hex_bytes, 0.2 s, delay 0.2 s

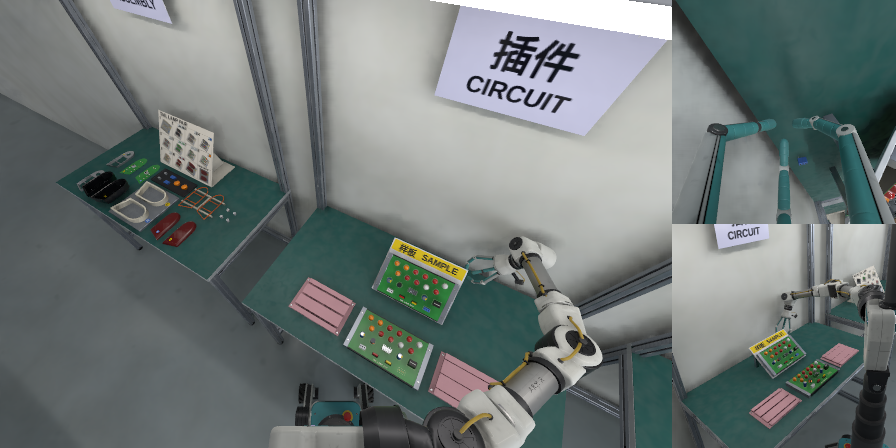R 567 1076 515, -37 90 22, -92 -33 -21, 29, tips 0 -21 200, 18 10 200, -18 10 199. Base. Camera 1881, -1 81 58, 100 1 0

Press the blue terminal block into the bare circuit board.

7568C08AB800800800D63800800800800800800800800800800800800
